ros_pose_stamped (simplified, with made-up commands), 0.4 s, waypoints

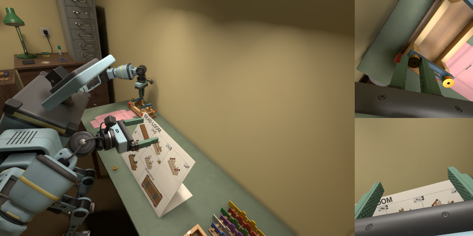R 505 -313 383, 94 35 -7, 35 -94 -3, 110. L 531 487 121, 0 0 -100, -64 -77 0, 21. Base. Camera 459 -808 770, 25 80 -55, 97 -23 11
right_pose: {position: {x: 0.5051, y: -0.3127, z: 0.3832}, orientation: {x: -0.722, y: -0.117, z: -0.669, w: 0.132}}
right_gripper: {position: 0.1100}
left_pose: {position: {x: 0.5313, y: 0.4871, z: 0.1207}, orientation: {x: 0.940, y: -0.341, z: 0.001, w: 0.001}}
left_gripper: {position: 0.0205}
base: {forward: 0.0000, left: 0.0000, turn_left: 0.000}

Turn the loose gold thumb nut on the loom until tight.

right_pose: {position: {x: 0.5053, y: -0.3126, z: 0.3831}, orientation: {x: -0.722, y: -0.117, z: -0.669, w: 0.132}}
left_pose: {position: {x: 0.5313, y: 0.4871, z: 0.1197}, orientation: {x: 0.692, y: -0.722, z: 0.001, w: 0.001}}
left_gripper: {position: 0.0106}
base: {forward: -0.0001, left: -0.0002, turn_left: 0.000}
